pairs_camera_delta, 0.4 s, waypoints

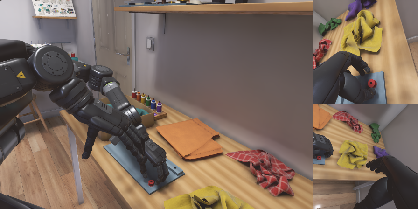R -100 109 484, -3 92 38, 99 -2 14, 96, tips 15 -12 123, 21 106 124, 4 106 125, -13 107 122, -28 104 102. L -17 253 739, -4 92 38, -87 -21 44, 37, tips 15 -21 125, 24 -73 125, 6 -73 125, -10 -40 66, -21 -39 59. Base. Camera 559, 3 -92 -38

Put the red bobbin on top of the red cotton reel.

R: position x=+0 y=+0 z=+0 | L: position x=+0 y=-1 z=+2 rotation rx=+0.1 ry=+0.0 rz=-0.1 grip=+1 thumb thumb_x=+0 thumb_y=+0 thumb_z=+0 index index_x=+0 index_y=+0 index_z=+0 middle middle_x=+0 middle_y=-1 middle_z=+0 ring ring_x=+0 ring_y=+0 ring_z=+0 little little_x=+0 little_y=+0 little_z=+0 | base forward=+0 left=+0 turn_left=+0.0
